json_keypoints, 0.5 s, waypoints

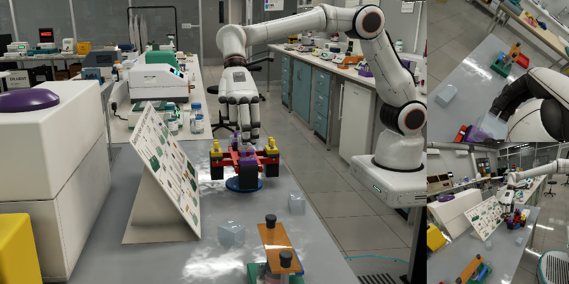R 632 162 1046, -3 0 -100, 7 100 -1, 34, tips 21 38 176, 34 93 178, 9 94 177, -14 60 80, -31 59 72. Base. Camera 839 1198 1374, -10 -94 -31, -99 11 -2
{"arm": {"points": [635.0, 163.0, 1166.2, 630.0, 135.3, 1046.4, 633.8, 189.5, 1046.0], "thumb": [20.9, 37.5, 176.3], "index": [33.7, 92.7, 178.4], "middle": [9.2, 93.6, 177.4], "ring": [-14.1, 60.4, 79.6], "little": [-30.9, 59.3, 72.1]}, "base": [0.0, 0.0, 0.000]}

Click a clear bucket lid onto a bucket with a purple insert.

{"arm": {"points": [634.5, 163.1, 1128.4, 630.4, 142.8, 1008.5, 633.2, 182.3, 1008.3], "thumb": [26.5, 79.5, 161.3], "index": [30.6, 69.9, 170.5], "middle": [8.1, 75.9, 169.8], "ring": [-14.3, 60.8, 79.2], "little": [-30.3, 59.3, 72.1]}}
